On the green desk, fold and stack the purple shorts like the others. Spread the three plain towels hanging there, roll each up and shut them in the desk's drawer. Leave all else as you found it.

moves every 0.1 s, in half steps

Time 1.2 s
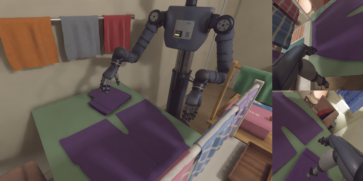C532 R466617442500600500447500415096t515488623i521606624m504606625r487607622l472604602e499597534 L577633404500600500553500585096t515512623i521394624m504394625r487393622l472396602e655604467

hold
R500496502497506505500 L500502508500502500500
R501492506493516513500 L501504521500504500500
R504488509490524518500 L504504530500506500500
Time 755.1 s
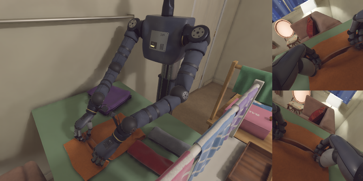C532 R438658376507596473427487433004t516540622i520559624m504561624r487559622l473560609e465603484 L462658351474596509573513567000t517453619i521443623m504438624r488439622l472437610e559602404

Rr500497500l500498500 L500502500500500500500t499504503i500499501m500500501r500502500l500502500
Rt499497501l500498500 Lt499506503i500499501r500503500
Lt499506503i500499501l500502500
Rt499498501r500498499 Lt500505502r500503500l500502500
Lr500503500l500502500
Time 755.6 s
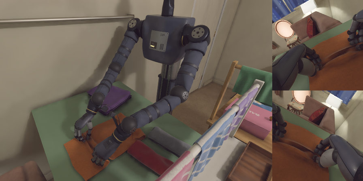C532 R437658376507596473427486433008t515536624i520559625m504561625r487557622l472558609e465603484 L462658350474596509573514567005t516460623i521441625m504439624r488441622l472440610e559603404

hold
Rt500498500l500499500 Lt500503501
Rr500498500 Li500499501
R500500500502500498500r500499500 L502502500t499503501
R498492500506500493500t500497501i501502501m500501501r500502500l500503500 L500492500506500493500t499505501i500498501m500499501r500499500l500498500
R498482500510500490500t500494501i501505501m500504501r500507500l500507500 L500484500511500488500t499508501i500496500m500497501r500495500l500494500
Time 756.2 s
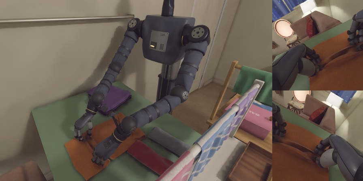C532 R438657376509596475427490433010t515535624i521560625m504561625r487556622l472558609e465602483 L462657351476596511574511567008t516462624i521440626m504438625r488443622l472441610e559602403

R497480497511500488500t500492500i500507500m500507500r500511500l499511500 L498482498511500488500t499511501i500493500m500494501r500492499l500490500
R498484498509500488500t500495500i500504500m500504500r500507500l500508500 L498484498510500490500t500506500i500497500m500498500l500493500
R500490500506500493500t500493500i500507500m500506500r500508500l501509500 L498490500508500494500t500508500i500493500m500494500r500491500l500491500
Ri500505500l501506500 L500496502
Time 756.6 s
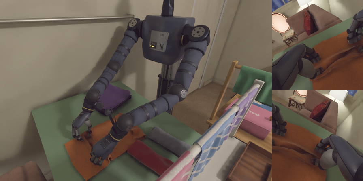C532 R437654376516597482426500433025t515527624i521567625m504567625r487567622l472569610e463599480 L462654350483597518574500567023t515472624i521434626m504434625r488434621l472431610e555598400

hold
hold
hold
Rt500496500i500503500m500503500r500504500l500503500 Lt500504500i500497500m500497500r500497500l500497500
hold
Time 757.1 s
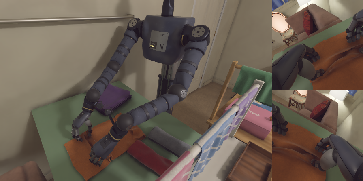C532 R437654376516597482426500433033t515523624i521571625m504571626r487571622l473574610e463599480 L462654351483597518574500567033t515477624i521429626m504429626r488429622l472426610e555598401

R502500500t500497500 Lr500497500
Rm500501500
Rt500497500i500503500m500504500r500503500l500503500 Lt500503500i500497500m500497500r500496500l500497500
Lr500497500
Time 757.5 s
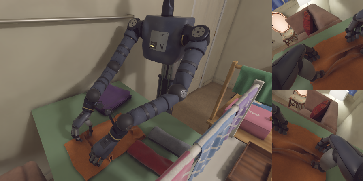C532 R438654376516597482426500433041t515519624i521575625m504575626r487576622l473577610e463599480 L462654351483597518574500567041t514481624i521425626m504425626r488424622l472422610e555598401

R500502500
Ri500501500 L500500500
Rt500496500i500504500m500503500r500503500l500504500 Lt501504500i500496500m500496500r500496500l500496500
L500500500
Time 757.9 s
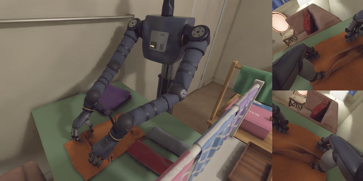C532 R438654376516597482426500433047t515516624i521578625m504578626r487578622l472581610e463599480 L462654351483597518574500567047t515484624i521422626m504422626r488421622l472419610e555598401

hold
hold
Rt500496500i500503500m500504500r500504500l500503500 Lt500504500i500497500m500497500r500497500l500497500
Rt500497500 L500502500
R500502500
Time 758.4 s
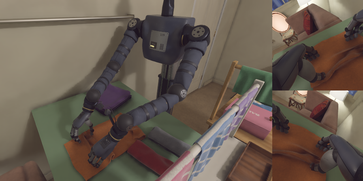C532 R438654376516597482426500433055t515512624i521582625m504582626r487583622l472585610e463599480 L462655351483597518574500567055t515488624i521418626m504418626r488417622l472415610e555598401

hold
Rt500499500i500501500l500501500 Lt500501500i500499500m500499500r500499500l500499500
R500502502500500502500 L500502502498500502500
R502506502t500498500i500502500m500501500r500501500l500501500 L502506502t500501500i500499500m500498500r500499500
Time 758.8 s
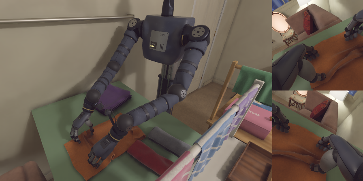C532 R438655376516597482426499433057t515511624i521583625m504583626r487583622l472586610e463599480 L462655351483597517574501567057t515489624i521417626m504417626r488416622l472414610e555598401

R502508502498500502500i500501500 L502510500498500502500t500501500i500499500m500499500r500499500
R502510500497500503500i500501500m500501500r500502500l500501500 L502510500497500503500t500502500i500498500m500499500r500499500l501499500
R500514500497500503500 L500512502497500503500i500499500r500499500
R500512500497500503500 L500512500
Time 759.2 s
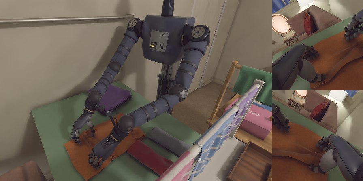C532 R438657376514597480426497433060t515509624i521584625m504584626r487585622l472587610e464600481 L462657351481597515574504567060t515491624i521416626m504416626r488415622l473413610e556600402

R500506500 L500508500500500502500
hold
L502508500
hold
hold
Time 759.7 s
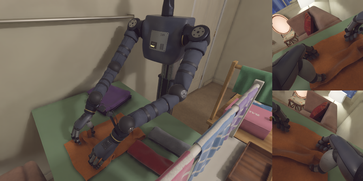C532 R438657376513597479426495433060t515509624i521584625m504584626r487585622l472587610e465601481 L462657351480597515574505567061t515492624i521416626m504416626r488415622l473413610e556600402

L500496500503500495500t500499500
Rt500499500 L500486500506500491500
Rm500501499 L500482500506500491500
L500484500508500492500t500503500i500497500m500497500r500497500l500498499
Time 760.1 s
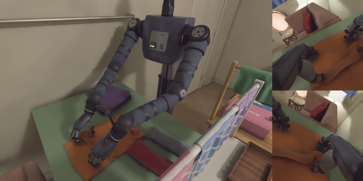C532 R438658376513597479426495433060t515509624i521584625m504584625r487585622l472587610e465601481 L462655351485597519574498567060t515491624i521416626m504416626r488415622l473413610e555598400

L502490502
L505498503t500504500i500496500m500496500r500497500l500497499
R500502500t500500501m500500501 L507502506t500504500i500497500m500496500r500497500l500496499
L508502508t500504500i500497500m500496500r500496500l500499500
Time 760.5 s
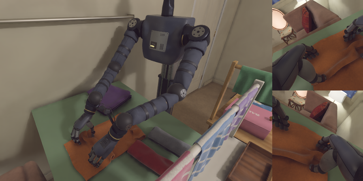C532 R438658376513597479426495433061t515509624i521584625m504585625r487585622l472587610e465601481 L463654352487597521574495567068t515495624i521411626m504411626r488411622l473409608e555598400

Rr501500500 L508502508500500498500t500505500i500496500m500496500r500495500l500497499
L508502508i500496500m500497500r500496500l500497499
Rt500499500i500499500m500499500r500497500l500498500 L507502506t500505500i500495500m500496500r500496500l499495498
Rt500505500i500496500m500498500r500494500l500494500 L505504503r500497500
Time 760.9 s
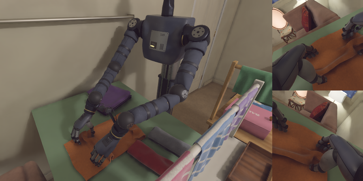C532 R438657376513597479426495433060t515509625i521584625m504585625r488585622l472586610e465601481 L465654354488597521574494567078t515500624i521406626m504407626r487406622l472405607e557599401

Rt500511499i500493500m500496499 L503504503500500502500t500502500
Rt501515498i500492499m500496499r500496500l500496499 L503506503497500505500t500501500m500498500l500498499
Rt500510499m500495500r500495500l500496500 L503510503494500507500r500499500
Ri500495500m500494500r500492500l500494500 L502512502495500505500
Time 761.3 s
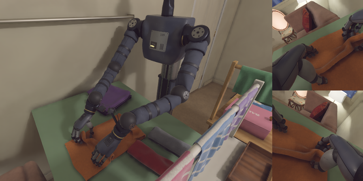C532 R438658376513597479426495433041t516521624i521576625m504580625r488579622l472580609e465601481 L466655354485597519574498567083t515502624i521405626m504404626r487404622l473405607e560602402

Rt499500500r500492500l500493500 L502512502495500505500
Rm500496500r500493500l500494500 L502514502495500505500
Ri500498500m500497500r500495500l500495500 L500508500497500503500
Rt499499500
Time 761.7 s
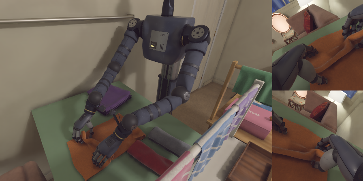C532 R438658376513597479426495433037t516521624i521572625m504575625r488570622l472572609e465601481 L466658354482597516574503567083t515503624i521405626m504404626r487403622l473405607e561603403

Rm500498500r500497500
Rl500499500 L500502500500500500500
Lt500498500i500502500m500502500r500502500l500499500
Rt500497501i500503501m500502501r500503500l500503500 Lt500489501i499504501r500505500l500502501
Rt500496500i500504500m500503500r500507500l500507500 Lt501477501i499510501m500506500r500505500
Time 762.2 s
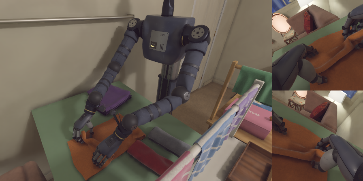C532 R438658376513597479426495433038t515520624i521573626m504574625r488569622l472572609e465601481 L466658354481597516574503567076t515497625i521407626m504405625r488406622l473406607e561603403

R502502500t500491500i500510500m500509500r500512500l501513500 Lt501469498i499515500m500509499r500505500l500503501
Rt500497500i500504500m500504500r500508500l500507500 L502502502t501474497i500514499m500509499r500505500l500503501
R500502502t500494500i500504500m500506500r499509500l500506500 L502502502500500502500t501480495i500514498m500512499r500510500l500508501
Rt500497501i500501500m500502501r499505500l500501500 L500502500i500511498m500513500r500512500l499509501
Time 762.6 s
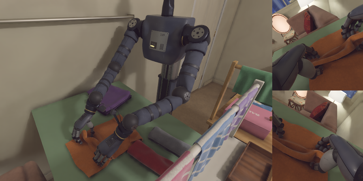C532 R438658376513597479426495433051t515514624i521580625m504580625r488581622l472582610e465601482 L466658355481597515574504567029t517466622i520426625m504418625r488414622l473413609e562604404

R502502502i500501500m499502501 Lt499501500i500503499m500507500r500508500l499505501
Rt499501500m500501500r500498500l500498500 L500502500t499513502i500496500r500504500l500503500
R502502500t500509499i500496500m500498500r500493500l500495500 L502502500500500500500t498524503i501487501m500494500r500497500l501497500
Rt501517497i500492499m500496499 Lt499515502i501495501m500500501r500502500l501503500
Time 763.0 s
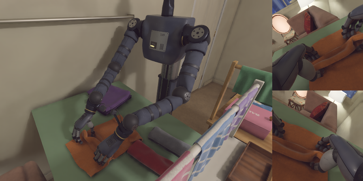C532 R438658376513597479426495433046t515518624i521578625m504581625r487578622l472579610e465601482 L466658355480597515574505567046t515481624i521421625m504420625r488418621l473415610e562604404

R502502500t502525495i499487498m500493499 Lt499511501i500496500m500497501r499500500l500499500
R502502502t502524494i499486498m500491499r500495500l500496500 L500502500t500503501i500501500m500501501r499503500l500502500
R502500502498500500500t500512497i500492499r500494500l500494500 L500502502500500500500l500501500
Rt499501501m500495500r500493500l500494500 Lt500498500i500503500m500503500r500504500l500502500
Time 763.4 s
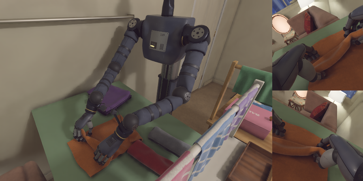C532 R439658377513597478426495433011t517542619i521564624m504572624r487572622l472573610e465602483 L466658355480597515574505567050t515486625i521421625m504420626r487420622l473418610e562604404

R502500500t499493503i500502501m500499500r500497500l500498500 L502502500t501489499i500505500r500506500l500506500
R502502500500500502500t499486504i500505501r501500500l500501500 L502502500500500502500t501478496i500510499m500506499
R502502500t499484504i500507502m500501501r500502500l500503500 Lt502470492i500515497m500509498r500505500l500506500
R502500500i500504501m500500501r500501500l500501500 Lt502476492i500514497m500510498r500506500l500506500
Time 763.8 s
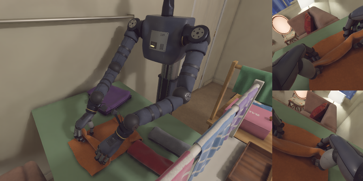C532 R439658377512597478426494433029t516527624i521570625m504571625r488571621l472574610e465602483 L466658355479597514574506567014t517460620i521434623m504428624r487426622l473425610e563605404

R502500502t499494501 L502502502t501486496i499510498m500509499r500508500l500507500
Rt500499500i500498500m500497500r500498500l500498500 L502502502498500500500t500497501r500508500l500507500
R502502500t500506499m500499500r500494500l500494500 L502502500498500502500t499502502i500503500r500507500l500506500
R504502501498500502500t501512498i500495499m500498500 Lt499503502i500503500m500502500r500506500l500505500
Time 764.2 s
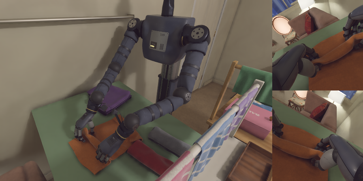C532 R439658377512597478426493433027t515527624i521569625m504570625r488568622l472570610e465602484 L467658355479597513574507567006t517457620i521437624m504435624r487434622l473433610e564605405

R503500503t501521494i500491497m500496498 Lt499505502i500502500r500505500l500504500
Rt502525491i500487496m500494498r500498500l501498500 Lt499506503i500500501m500500501
Rt501515495i500491498r500497500l501498500 L502502502t499507502r500503500l500502500
Rt500504499i500496500m500498500l500498500 Lt500506502i500499501m500500501
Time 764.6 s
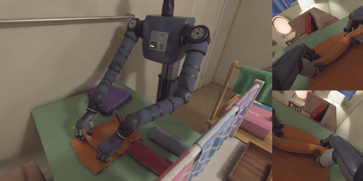C532 R440658378511597477426492433004t516544620i521561624m504565623r488564622l473566610e465603485 L467658355478597513574507567012t515464623i521437625m504436624r487438622l472437610e564605405

Rt500499501i500498500r500497500l500497500 Lt500504501r500503500l500502500
Rt500497502m500499501r500497500l500497500 L500502500t500503501
Rt499495502i500499500m500500501r500497500 Li500499500
Rt499494502i500500501l500498500
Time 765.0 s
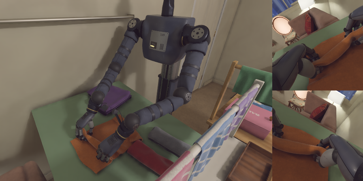C532 R440658378511597477426492433008t516540622i521561624m504564625r488561622l473563610e465603485 L467658355479597513574507567015t515467623i521437625m504436625r487440622l472439610e564605405

Rr500498500
Rt500497501 Lt500502500
Rt500498501i500501500l500499500
Rt500498501
Rr500499500 Lt500501501
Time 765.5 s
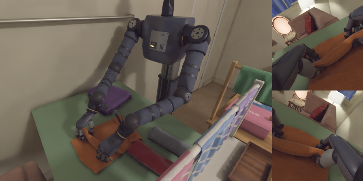C532 R440658378511597477426492433013t515535624i521562625m504564625r488560622l472562610e465603485 L467658355479597513574507567017t515469623i521436625m504436625r487440622l472439610e564605405

Rt500499500
Rt500499500
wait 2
R498500498t501505499i500498500m500499500 L500500498t500494499i500503500m500501500
R497498497502500498500t502514495i500493498m500497499e491492496 L498500498t501485495i500508498m500504499
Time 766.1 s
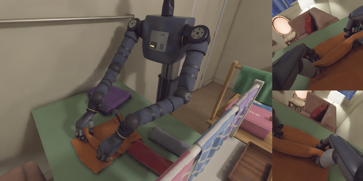C532 R439657377511597477426493433011t515537623i521561625m504564624r488560622l472561610e465603484 L467658355479597513574507567013t515466624i521438625m504437625r487440622l472439610e564605405

R497496497t503523491i499488496m500494498r500499500 L497498497t502476490i500513496m500507498r500502500l500501500
R497496497500500498500t502521491i499489496m500494498l500499500 L497498497502500498500t503478490i500512496m500507498r500502500l500502500
R498496498500500498500r500499500 L498498500t502482492
R498496498i500489496m500495499r500499500 L500498500i499511496r500501500
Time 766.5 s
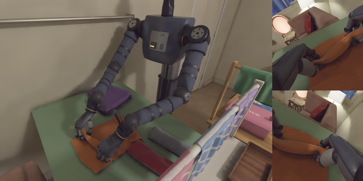C532 R439657377512597478426494433002t516543622i520559624m504562624r488559622l472561610e464602484 L466657355479597514574506567002t516458621i521441624m504441624r487442622l472440610e563605404

Rt502518491i500488496r500498500l500499500 L500498500t502482492i499512496m500505498r500502500l500502500
Rt502519491m500494498 Lt502481492
Rl500498500 L500500500500500498500
Ri500487496r500499500 L500500500i499514495m501506498r500502500l500501500
Lt502481491
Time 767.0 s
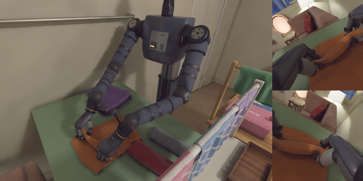C532 R439657377512597478426494433002t516543622i521559625m504561624r488557622l472558610e464602483 L466657355480597514574505567001t516457622i520440625m504442624r487444622l472442610e563605404

R500498500t502520491m501494498 L500498500l500501500
R500496500m501493498r500499500 L500494500t503480491m500506498
R500490502502500498500l500499500 L500490500
R502484502i498486495r500498500 L502484500
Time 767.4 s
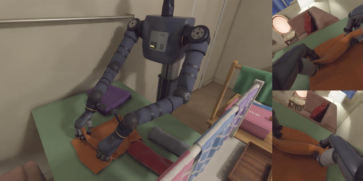C532 R439655377513597479426495433002t516543622i522559625m505561625r488556622l472558610e463601483 L466656355480597514574505567001t515457622i520440625m504442624r487445622l472443610e563604404

R503478505t502521490 L503476503i500515495m500507498r500501500l500501500
R507470506m500493497 L503470503502500498500
R507464506500500498500l500499500 L503464503t503479490
R507462506 L503460505i499516494m501507497r500502500l500501500
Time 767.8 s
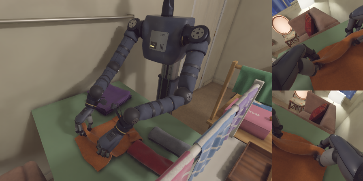C532 R440648378514597479426496433002t516542622i520559625m504560625r488555622l472557610e462602485 L467648355481597515574504567001t516458622i521441625m503443625r487446622l472444610e564604403

R505462505 L505462505
R503476503 L503476503
Lt503478490
R500500500
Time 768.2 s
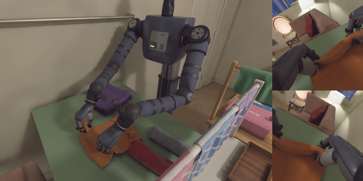C532 R441644379514597479426496433002t516542622i520559625m504560625r488555622l472556610e461602486 L468644356481597515574504567001t515458622i520441625m504443625r487447622l472445610e566604402

Ll500501500
hold
hold
R512486511 L510488510500500498500
R522470521502500498500 L520476521e525506498
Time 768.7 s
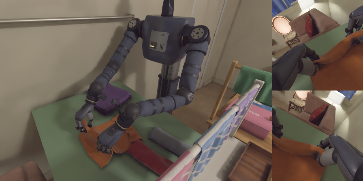C532 R442643379514597480426496433002t516542622i520559625m504560625r488555622l472556610e461602487 L468643356481597516574503567001t515458623i520441625m504443625r487447622l472446610e566605402

R527464527 L527472527502500498500
R529466527502500498500 L527472527
R528468529 L527472525502500498500
R528466529503500497500 L527474527503502497500
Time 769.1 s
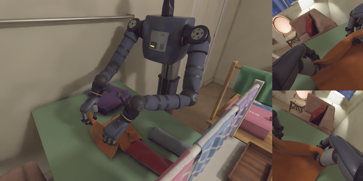C532 R448635386515597481426498433002t516542622i520559625m504560625r488555622l472556610e461604491 L474637362482597517574502567001t515458623i520441625m504443625r487447622l472446610e573606403

R530466529e492504517 L527474527
R530464529502502498500e484496517 L528470529502500498500
R532462532505502497500e485496513 L528468529505500495500
R533458534506500493500e492498506 L528466529506502493500
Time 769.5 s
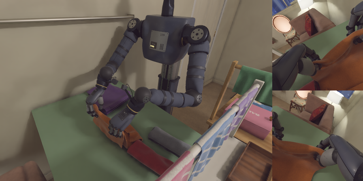C532 R455627393516597482425501434002t516542622i520559625m504560625r488555622l472556610e458604495 L481631369484597519574499567001t515458623i520441625m504443625r487447622l472446610e578608403

R535456535506500491500e497500503 L530462529506502493500
R537454537506500491500e496496501 L532460530506502493500
R538456539508500494500e487492501 L532462532508502492500
R538462539508500494500e490494500 L531466534508502492500
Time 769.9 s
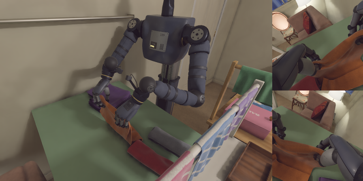C532 R463617401522597487425508434002t516542622i520559625m504560624r488555622l472556610e457604496 L488622376490597523575492566001t515458623i520441625m504443625r487447622l472446610e581607402

R538472539508502494500 L531474534506502493500
R539482538508502492500 L534484532506502493500
R543494538508500492500t503522490m500493498 L538496533508502492500
R544506541508500492500 L537506535509500490500
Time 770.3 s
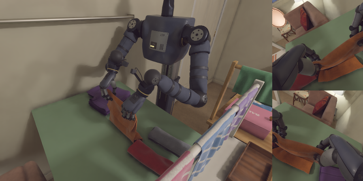C532 R473613410527596491425515436002t516542622i520559625m504560624r488555622l472556610e458605497 L496618384495596528575485564001t515458623i520441625m504443625r487447622l472446610e585608402

R546516543508500492500 L539514536507500489500
R546522541508500492500i500485494r500499500 L541520538508502492500t503477489
R546526541508502492500m500492497 L541522538508502492500m500507497
R544530541509502490500l500499500 L539526536508502492500
